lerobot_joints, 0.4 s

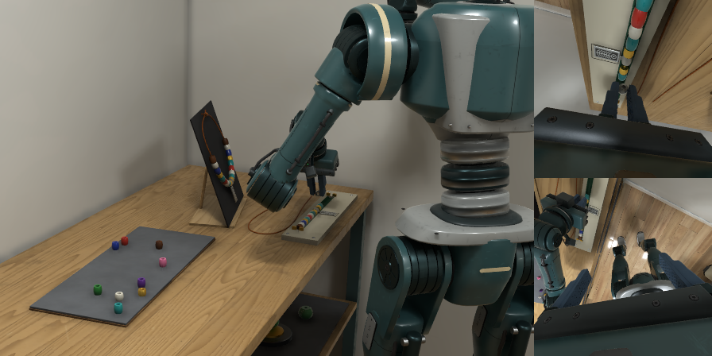R joints 97 4 -73 110 103 -104 108, 284 49 361, 0 0 -100, 0 -100 0, 110. L joints 8 30 -24 114 33 -80 -1, 429 170 64, 36 -26 -90, 57 82 -1, 14. Torso joints 495. Base. Camera -1216 732 601, 93 -24 -28, -24 -97 4
{"right_j1.pos": 97.2, "right_j2.pos": 4.2, "right_j3.pos": -73.3, "right_j4.pos": 110.1, "right_j5.pos": 103.0, "right_j6.pos": -103.6, "right_j7.pos": 108.5, "right_grip.pos": 100, "left_j1.pos": 7.6, "left_j2.pos": 29.9, "left_j3.pos": -24.0, "left_j4.pos": 114.4, "left_j5.pos": 33.0, "left_j6.pos": -80.0, "left_j7.pos": -1.1, "left_grip.pos": 13, "t1.pos": 494.9, "forward.pos": 0.0, "left.pos": 0.0, "turn_left.pos": 0.0}

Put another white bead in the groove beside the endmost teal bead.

{"right_j1.pos": 97.2, "right_j2.pos": 4.3, "right_j3.pos": -73.3, "right_j4.pos": 110.1, "right_j5.pos": 102.9, "right_j6.pos": -103.5, "right_j7.pos": 108.5, "right_grip.pos": 100, "left_j1.pos": 8.7, "left_j2.pos": 27.0, "left_j3.pos": -25.8, "left_j4.pos": 110.6, "left_j5.pos": 30.3, "left_j6.pos": -75.0, "left_j7.pos": -2.0, "left_grip.pos": 11, "t1.pos": 494.9, "forward.pos": -0.1, "left.pos": 0.0, "turn_left.pos": 0.0}
